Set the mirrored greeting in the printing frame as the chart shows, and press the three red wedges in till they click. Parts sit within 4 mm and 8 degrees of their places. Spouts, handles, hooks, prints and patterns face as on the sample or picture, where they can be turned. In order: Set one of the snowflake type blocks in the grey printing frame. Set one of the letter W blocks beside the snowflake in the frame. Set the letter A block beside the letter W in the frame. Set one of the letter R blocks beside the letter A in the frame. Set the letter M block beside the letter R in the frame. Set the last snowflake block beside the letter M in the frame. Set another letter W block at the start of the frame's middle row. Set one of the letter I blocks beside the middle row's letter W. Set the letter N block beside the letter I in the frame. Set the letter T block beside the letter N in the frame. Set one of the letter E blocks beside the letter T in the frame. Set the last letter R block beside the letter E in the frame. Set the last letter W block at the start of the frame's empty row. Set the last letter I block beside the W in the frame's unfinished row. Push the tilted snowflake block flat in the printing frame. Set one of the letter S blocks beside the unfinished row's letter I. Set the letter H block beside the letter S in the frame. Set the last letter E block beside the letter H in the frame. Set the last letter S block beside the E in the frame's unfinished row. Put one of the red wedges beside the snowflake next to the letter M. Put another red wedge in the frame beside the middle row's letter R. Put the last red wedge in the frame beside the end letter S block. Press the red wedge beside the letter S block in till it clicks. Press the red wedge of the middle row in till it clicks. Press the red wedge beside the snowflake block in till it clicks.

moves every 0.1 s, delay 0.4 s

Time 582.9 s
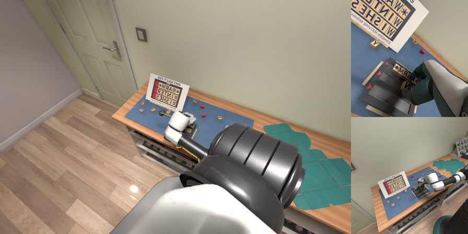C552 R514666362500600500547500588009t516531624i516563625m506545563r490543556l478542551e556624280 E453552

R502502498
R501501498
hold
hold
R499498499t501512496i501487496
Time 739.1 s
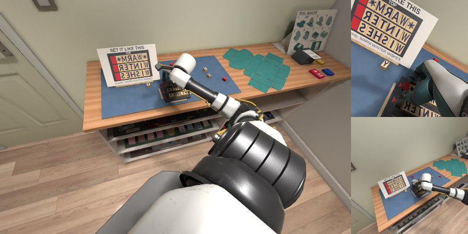C556 R496630392480598495472500596015t515526624i516566625m507545563r490542556l478542551e571596316 E453552

R500495499m500500502r500500502l500500502
R500486499m500500502r500500502
R500478500499502500500m500499503r500500502
R503478511499511501500m500500502l500500501
R505484523499521503500m500500502
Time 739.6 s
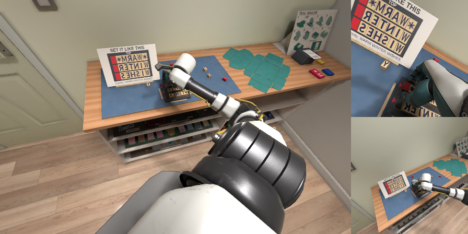C556 R496630392480598495472500596019t515523624i515571625m506544571r490540564l478540557e571596316 E453552

R508492534500530504500m500500501
R509496540501535505500
R509499542501538505500l501499501
R509499542502539505500
R508499542503539505500
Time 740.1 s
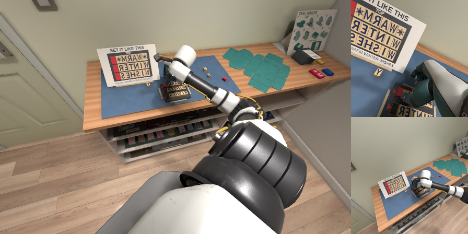C556 R497622396478597496485500599019t515523624i515571625m506544574r490540566l478540559e568595319 E453552

R508499541504538504500
R508500539504536504500
R507501535504533503500
R506503531504529502500
R504504527504525501500
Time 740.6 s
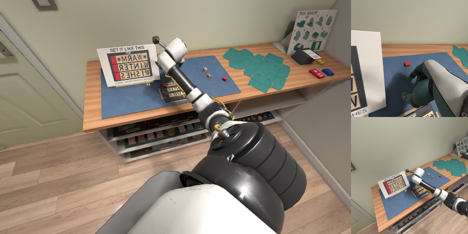C556 R502622420472595516552501586019t515523624i515571625m506543574r490540566l479539560e536603324 E453552

R503504520503520501500
R502502514503515500500
R502501508502510500500
R501500505501506500500
hold
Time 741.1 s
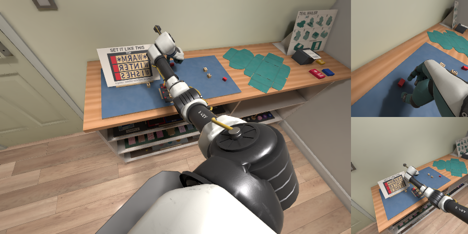C556 R505624437480592533587500550019t515523624i515571625m506543574r490540566l479539560e514590332 E453552

R501498499501501500500
hold
hold
hold
hold
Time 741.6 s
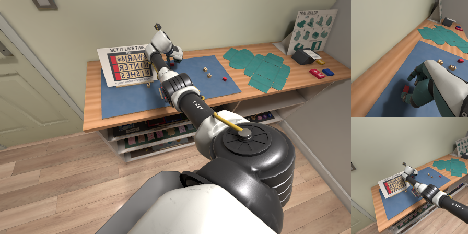C556 R506625442485592537592500538019t515523624i515571625m506543574r490540566l479539560e508582334 E453552

hold
R501497497
hold
R501497497
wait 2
R500505497
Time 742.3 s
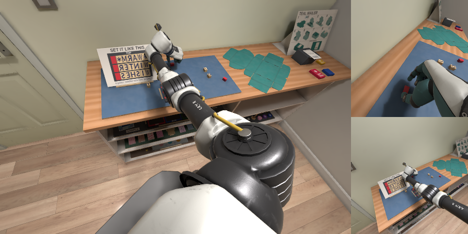C556 R506625441485591538592500538019t515523624i515571625m506543574r490540566l479539560e509583334 E453552

R499512497500501500500
R499514497
R500508498
R501504497
hold
hold
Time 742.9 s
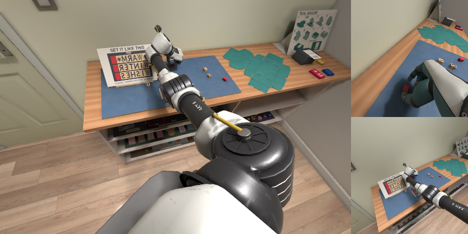C556 R506629441485591538593500538019t515523624i515571625m506543574r490540566l479539560e508582334 E453552

hold
R500498498t500505500i500495500
hold
R501498498i500494500
Rt500504500i500494500
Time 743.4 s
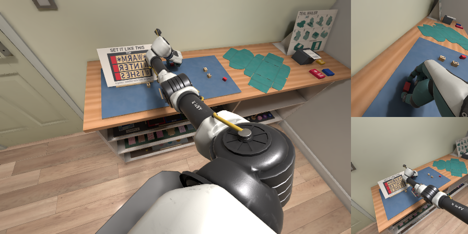C556 R506631441485591538593500537019t515523624i515571625m506543574r490540566l479539560e508583334 E453552

Rt500504500i500494500
R500497497t500504500i500494500
R500495497t501504499i501495498
R500492497t501510497i502489496m500500497r500500497l500500498
R501487497t502517495i503484494l501500497
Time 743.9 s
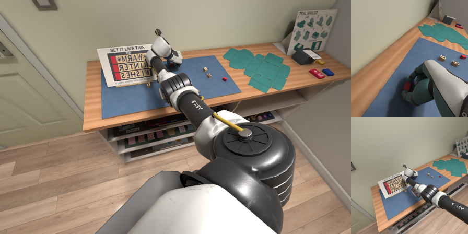C556 R506631441485591538593500537010t515528625i515564626m506543574r490540566l479539560e507582334 E453552

R501482497t502518494m500500497r500500497
R501478492498496500500t502518494i503483494m500500497r500500497l501501497
R501477485496492499500m500500497r500500497
R501483477495487498500t501517495i502483494m500500497l500500498
R499490472496484497500m500500497r500500497l500500498
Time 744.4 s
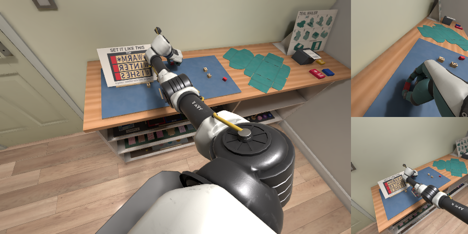C556 R506627441485591538593500537008t515529624i516562625m506544572r490540563l479539557e509583334 E453552

R497495466496480497500
R494496461496477497500t502517495m500500497r500501497l500501498
R491494457496474497500
R485492451496469496500m500500497r500501498l500501498
R479490447497465497500
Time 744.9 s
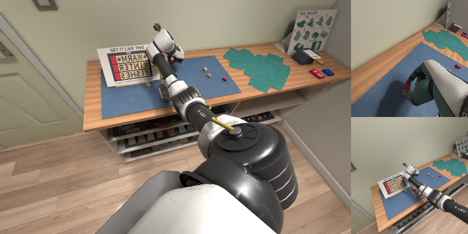C556 R505621430481594528582500557008t515530624i515562625m506544567r490540559l479540554e521597328 E453552

R471491445498461498500
R463492446499459500500m500501498r499501499l500501499
R455494449500459502500
R449496453500459503500
R445499458499461505500
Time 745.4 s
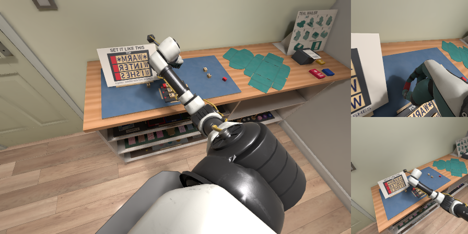C556 R497619406476597511541499591008t515530624i515562625m507544564r490541557l478541552e542607318 E453552

R444501463498463507500
R450502470498469508500
R458501477497475508500
R469502484497482507500
R479502489497487505500
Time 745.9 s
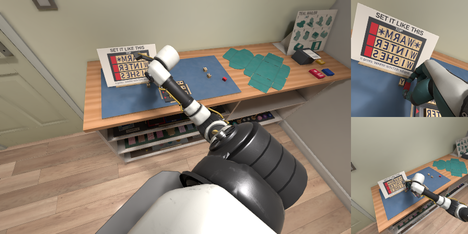C556 R475618385471596494481500598009t515530624i515562625m507545562r490542556l478542551e544611313 E453552

R490500494499494503500
hold
R499498499500500501500
hold
hold
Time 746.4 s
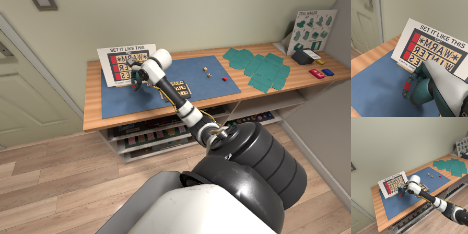C556 R458620375466592479448501585009t515530624i515562625m507545562r490542556l478542551e536613312 E453552

B500500494
B500500480
B500500462
B499500447
B499501440
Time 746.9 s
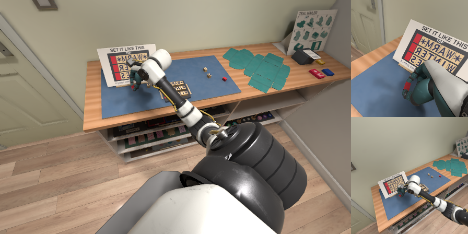C556 R458620375465591479448500585009t515530624i515562625m507545562r490542556l478542551e537613312 E453552

B499501441
B500500448
B500500462
B500500482
hold
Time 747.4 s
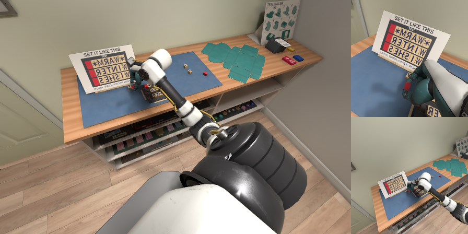C556 R458620375465591479448500585009t515530624i515562625m507545562r490542556l478542551e536613312 E453552

hold
R500510498 B500500500
R500520498
R500523498
R499515499
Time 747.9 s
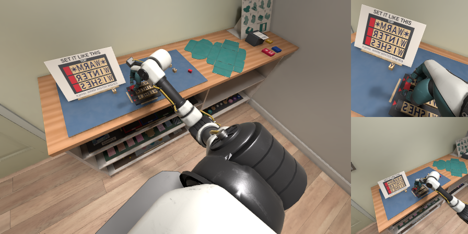C556 R458620375465591479448500585009t515530624i515562625m507545562r490542556l478542551e536613312 E453552

R499510499
R500506499
R500504499
R501503498
R500504498
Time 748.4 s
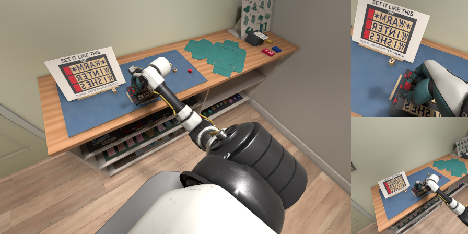C556 R458628375465591479448500585009t515530624i515562625m507545562r490542556l478542551e537615309 E453552

R500505498
R500504498
hold
hold
R500498499500500500500
